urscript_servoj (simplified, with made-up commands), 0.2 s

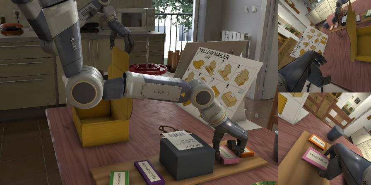R joints 12 19 15 63 -1 -45 -7, 547 -375 782, 0 0 -100, 94 -35 0, 29, tips 15 15 124, 15 75 125, 6 43 70, -10 40 62, -20 39 56. L joints 24 39 -5 80 39 -107 -64, 522 259 1005, -2 3 -100, -50 87 4, 47, tips 15 -16 124, 21 -78 125, 4 -78 125, -13 -78 122, -28 -80 110. Torso joints 683. Base. Camera -99 -899 1219, 51 81 -30, 85 -53 1
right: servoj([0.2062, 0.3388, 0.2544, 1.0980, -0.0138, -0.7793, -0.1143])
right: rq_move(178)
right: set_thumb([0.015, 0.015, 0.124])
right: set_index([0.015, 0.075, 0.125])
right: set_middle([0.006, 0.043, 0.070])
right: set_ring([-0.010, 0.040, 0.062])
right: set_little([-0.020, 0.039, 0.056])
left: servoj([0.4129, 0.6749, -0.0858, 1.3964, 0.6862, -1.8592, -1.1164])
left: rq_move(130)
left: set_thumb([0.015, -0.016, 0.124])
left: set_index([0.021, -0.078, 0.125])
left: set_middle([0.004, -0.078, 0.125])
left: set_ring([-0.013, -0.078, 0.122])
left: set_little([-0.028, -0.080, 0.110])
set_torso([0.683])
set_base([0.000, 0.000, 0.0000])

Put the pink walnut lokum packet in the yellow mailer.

right: servoj([0.2019, 0.3354, 0.2526, 1.1770, -0.0157, -0.8562, -0.1085])
right: rq_move(218)
right: set_thumb([0.016, 0.027, 0.122])
right: set_index([0.016, 0.064, 0.123])
right: set_middle([0.006, 0.043, 0.067])
right: set_ring([-0.010, 0.040, 0.059])
right: set_little([-0.020, 0.039, 0.055])
left: set_index([0.021, -0.077, 0.126])
